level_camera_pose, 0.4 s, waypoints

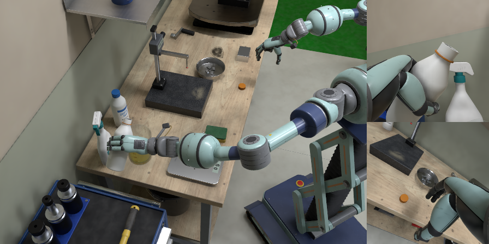R 371 1195 1383, 0 100 0, -92 0 38, 74, tips 15 2 125, 24 91 125, 7 91 125, -10 40 66. L -278 1150 873, -72 58 38, 69 65 32, 43, tips 17 -12 123, 20 -69 124, 4 -72 125, -13 -78 122. Camera 1362, -2 76 64, 100 2 0
R593799596500600500408500538074t500500500i500500500m500500500r500500500 L431788468428558538569565532043t500500500i500500500m500500500r500500500

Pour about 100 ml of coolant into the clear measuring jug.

L436778476436555553577544546030t502459490i500526492m500514496r500505499
